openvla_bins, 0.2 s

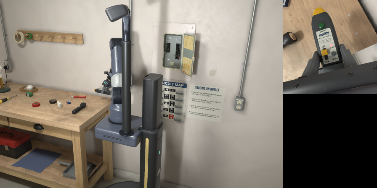R -316 -24 2092, -45 75 49, 50 -23 83, 46. Base. Camera 806, 2 -94 -34

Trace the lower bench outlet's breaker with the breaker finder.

95 152 149 135 110 122 85 128 128 128
